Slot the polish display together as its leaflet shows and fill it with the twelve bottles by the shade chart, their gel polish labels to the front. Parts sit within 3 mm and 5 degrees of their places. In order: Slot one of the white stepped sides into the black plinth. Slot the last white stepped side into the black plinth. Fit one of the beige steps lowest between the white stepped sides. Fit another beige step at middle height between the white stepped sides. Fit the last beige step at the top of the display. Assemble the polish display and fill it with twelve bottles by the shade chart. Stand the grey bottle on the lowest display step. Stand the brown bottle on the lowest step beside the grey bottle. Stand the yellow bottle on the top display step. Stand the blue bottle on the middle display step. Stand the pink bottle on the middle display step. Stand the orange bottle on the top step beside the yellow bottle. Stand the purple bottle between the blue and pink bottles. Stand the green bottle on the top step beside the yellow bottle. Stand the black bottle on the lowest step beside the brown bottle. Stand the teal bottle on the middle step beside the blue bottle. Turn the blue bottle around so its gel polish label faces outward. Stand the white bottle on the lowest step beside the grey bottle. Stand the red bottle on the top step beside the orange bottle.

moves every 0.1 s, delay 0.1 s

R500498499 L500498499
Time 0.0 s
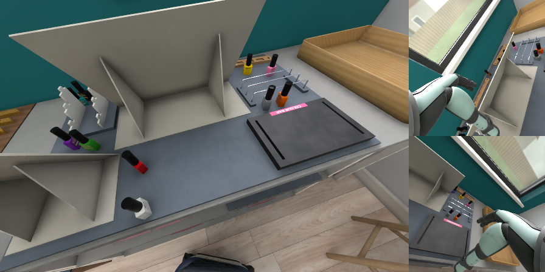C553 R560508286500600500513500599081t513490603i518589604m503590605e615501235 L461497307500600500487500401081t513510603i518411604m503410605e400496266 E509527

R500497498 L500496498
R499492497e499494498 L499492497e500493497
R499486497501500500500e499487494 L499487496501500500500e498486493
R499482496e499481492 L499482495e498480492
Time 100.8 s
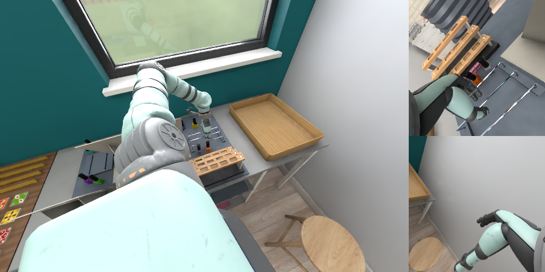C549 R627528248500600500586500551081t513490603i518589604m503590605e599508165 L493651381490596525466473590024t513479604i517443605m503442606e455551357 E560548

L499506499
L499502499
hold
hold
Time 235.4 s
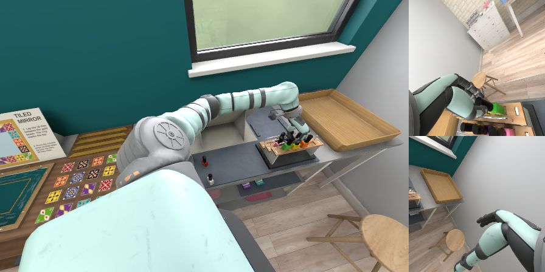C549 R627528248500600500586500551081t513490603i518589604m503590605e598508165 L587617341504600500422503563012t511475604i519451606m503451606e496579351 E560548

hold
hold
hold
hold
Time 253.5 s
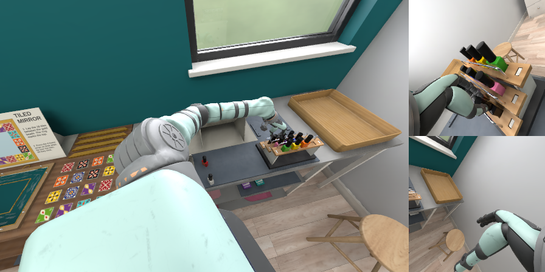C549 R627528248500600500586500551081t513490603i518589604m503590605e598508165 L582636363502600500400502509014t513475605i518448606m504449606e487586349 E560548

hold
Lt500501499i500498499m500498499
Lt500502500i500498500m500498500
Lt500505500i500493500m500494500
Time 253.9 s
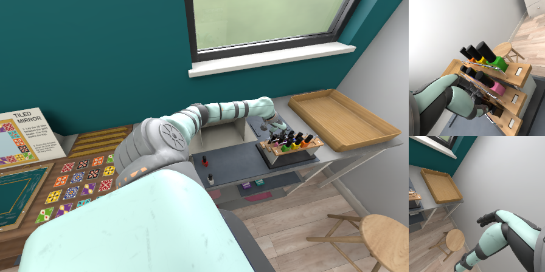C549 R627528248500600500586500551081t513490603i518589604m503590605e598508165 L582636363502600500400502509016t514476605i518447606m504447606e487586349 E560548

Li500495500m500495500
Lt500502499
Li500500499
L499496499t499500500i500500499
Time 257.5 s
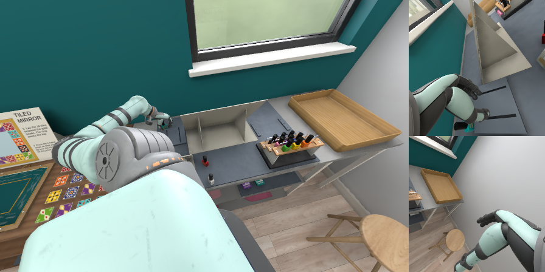C549 R627528248500600500586500551081t513490603i518589604m503590605e599507165 L435635387491599490428487432030t513482604i518440605m503439605e404577307 E560548

L474502545
L474503543
L479506535
L485507524
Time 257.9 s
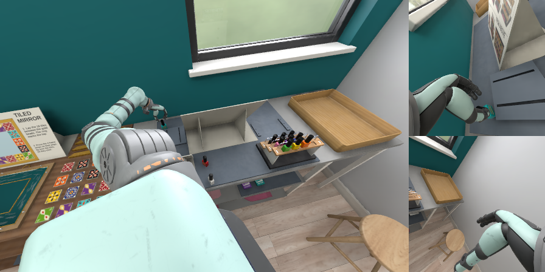C549 R627528248500600500586500551081t513490603i518589604m503590605e599507165 L425637405492599490430487430030t513482604i518440605m503439605e414579324 E560548

L492504512
L496501504
hold
hold
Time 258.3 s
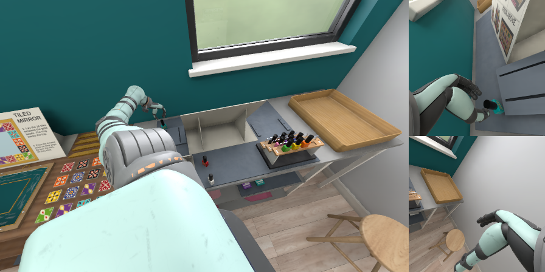C549 R628528248500600500586500551081t513490603i518589604m503590605e599507165 L423639409491599490430486430030t513482604i518440605m503439605e417579328 E560548

hold
hold
L500509499500499500500
L500518499500498500500
L499517499
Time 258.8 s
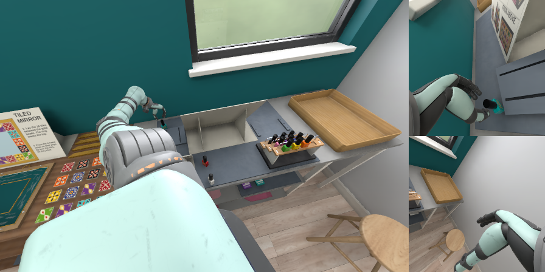C549 R628528248500600500586500551081t513490603i518589604m503590605e599507165 L423642409491599490431486429030t513482604i518440605m503439605e419581328 E560548

L499513499
L500508499
hold
L500499499
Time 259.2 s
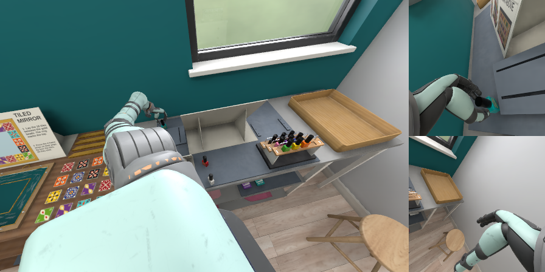C549 R628528248500600500586500551081t513490603i518589604m503590605e599507165 L423648409491599490431486429030t513482604i518440605m503439605e421583329 E560548

hold
hold
Lt501494501i499507501m500506500
Lt501490501i500509501m500510500
Lt501491500i500509500
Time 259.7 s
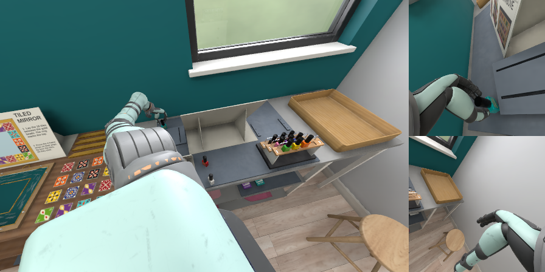C549 R628528248500600500586500551081t513490603i518589604m503590605e599507165 L423648409490599490431486429025t513480605i518443606m503442606e422584330 E560548

hold
Lt500496499i500505499
Lt500494499i499507499m500503499
Lt500492498i499509498m500505498
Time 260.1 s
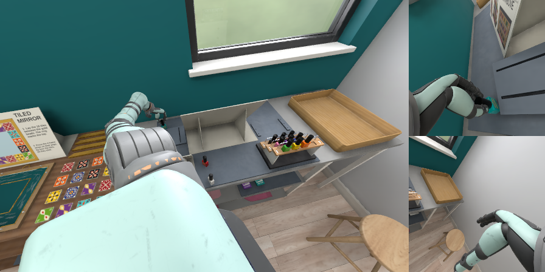C549 R628528248500600500586500551081t513490603i518589604m503590605e599507165 L423648409490599490431486429014t513475605i518448606m503449606e422584329 E560548

Lt501490497i498510497m500506498
Lt501488496i499510496
Lt501485495
hold
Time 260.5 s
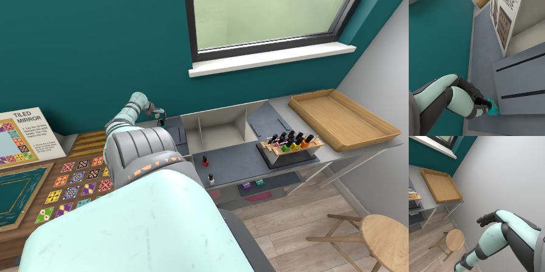C549 R628528248500600500586500551081t513490603i518589604m503590605e599507165 L423648409490599490431486429012t513475605i517450606m503451605e422584329 E560548

hold
L500495499
L500492499
L499489499
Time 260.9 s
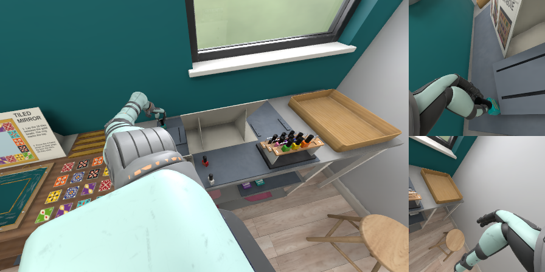C549 R628528248500600500586500551081t513490603i518589604m503590605e599507165 L423647409490599490431486429012t513475605i517449606m503451605e421583329 E560548

L499488498
L500491498
L500495499
hold
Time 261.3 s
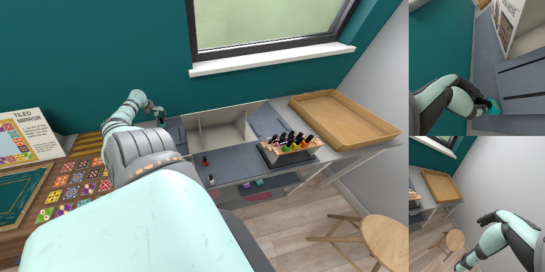C549 R628528248500600500586500551081t513490603i518589604m503590605e599507165 L423644409490599490431486429012t513475605i517449606m503451605e419582329 E560548

hold
hold
L500490498
L500482498
L499476499
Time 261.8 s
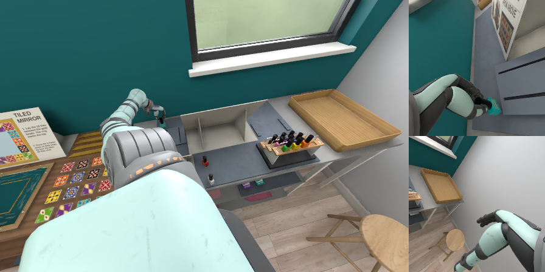C549 R628528248500600500586500551081t513490603i518589604m503590605e599507165 L423641409490599490431486429012t513475605i517449606m503451605e418580328 E560548

L499471499
L500472499
L500478498
L500487498
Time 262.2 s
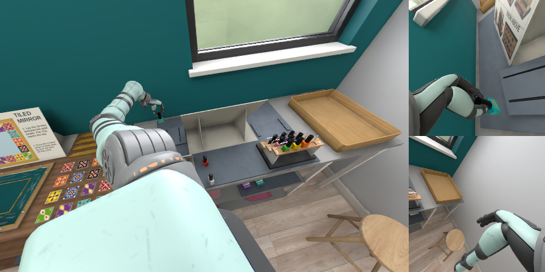C549 R628528248500600500586500551081t513490603i518589604m503590605e599507165 L423631409490599490431486429012t513475605i517449606m503451605e415576327 E560548

L500494499
hold
hold
hold
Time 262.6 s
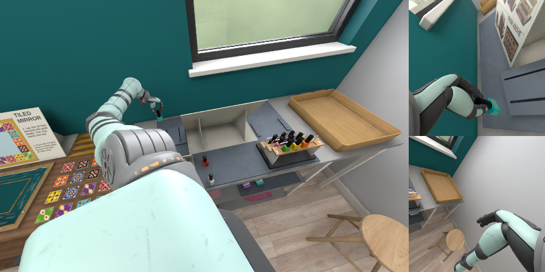C549 R628528248500600500586500551081t513490603i518589604m503590605e599507165 L423629409490599490431486429012t513475605i517449606m503451605e414574327 E560548

B507497497
B519492491
B531487486
B541482481
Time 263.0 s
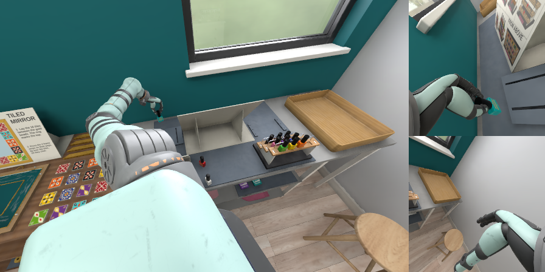C549 R628527248501600500586499551081t513490603i518589604m503590605e603508165 L424629409491599490431487429012t513475605i517449606m503451605e417574327 E560548

B549478478
B554477476
B554477476
B550478477
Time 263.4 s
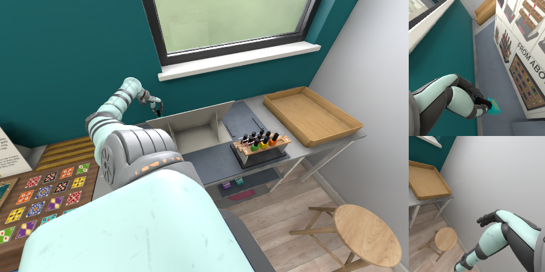C549 R628528248500600500586500551081t513490603i518589604m503590605e598508164 L422628409490599490431486429012t513475605i517449606m503451605e413574326 E560548

B543481480
B534485484
B522490490
hold
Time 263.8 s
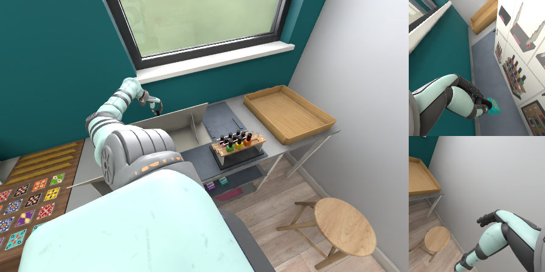C549 R626529248500600500586500551081t513490603i518589604m503590605e596507164 L421628409490599490431486429012t513475605i517449606m503451605e411574326 E560548

hold
hold
hold
hold
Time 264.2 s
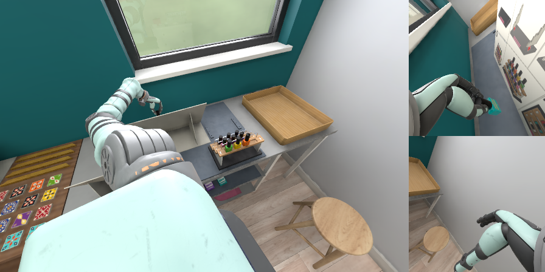C549 R627527248501600500586499551081t513490603i518589604m503590605e600507165 L423629409491599490431487429012t513475605i517449606m503451605e415574327 E560548

hold
hold
hold
hold
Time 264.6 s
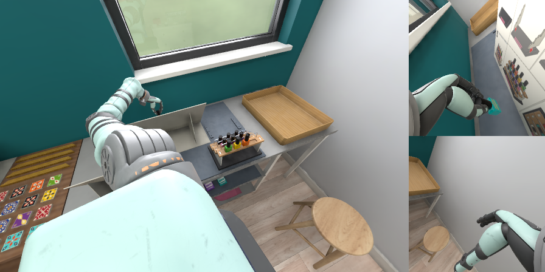C549 R628528248500600500586500551081t513490603i518589604m503590605e599507165 L422628409490599490431486429012t513475605i517449606m503451605e413574327 E560548

hold
L506489500500505500500
L516479501500511500500
L530477501500517500500
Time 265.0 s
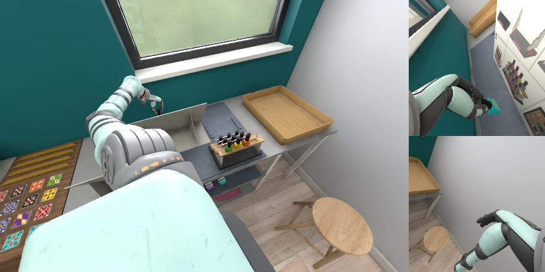C549 R628528248500600500586500551081t513490603i518589604m503590605e600507165 L426625410490599491426486435012t513475605i517449606m503451605e415572328 E560548

L542478503500523500500
L547480504500527500500
L549483505500530499500
L548486504500531499500
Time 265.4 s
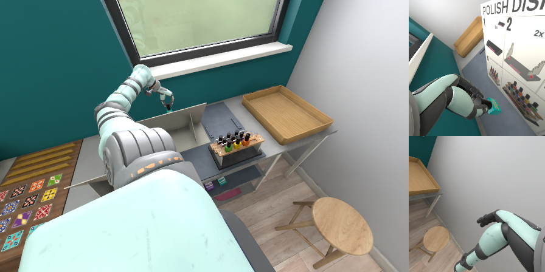C549 R628528248500600500586500551081t513490603i518589604m503590605e599507165 L446617412487599496406486469012t513475605i517449606m503451605e422570337 E560548

L547486504500532499500
L546486503500532499500
L544486501500532499500
L542487498500532499500
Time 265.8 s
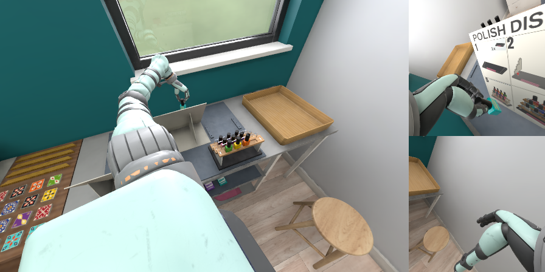C549 R627528248500600500586500551081t513490603i518589604m503590605e599507164 L466612414487599502402487518012t513475605i517449606m503451605e439567349 E560548

L541489495500532499500
L541491492500532499500
L540492488500532499500
L538493484500531500500
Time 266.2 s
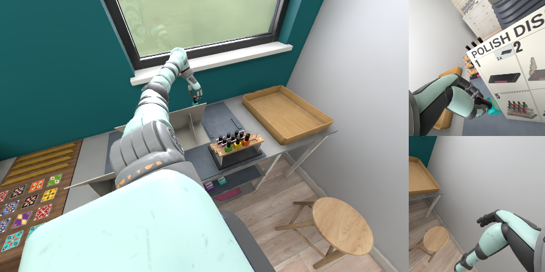C549 R627528248500600500586500551081t513490603i518589604m503590605e599507164 L484608412491599508423488562012t513475605i517449606m503451605e455566355 E560548

L537494480500531500500
L535496477500532499500
L534497475499532499500e515496503
L533498473499532500500e513490504
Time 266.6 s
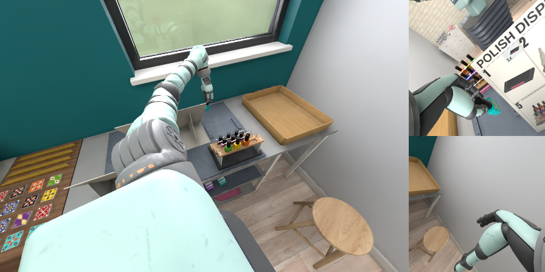C549 R627528248500600500586500551081t513490603i518589604m503590605e599507164 L499607404496599511456488589012t513475605i517449606m503451605e462567356 E560548

L532499472499532500500e514489504
L532498471499532499500e516490504
L533499470499532499500e519490504
L535499470499531500500e524491503
